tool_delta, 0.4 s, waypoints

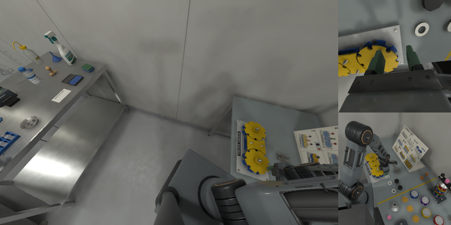R 526 657 20, -1 100 1, -32 1 -95, 53. Base. Camera 1600, 0 86 52, 100 0 0

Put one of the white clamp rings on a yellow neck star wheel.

R512583527499500500500
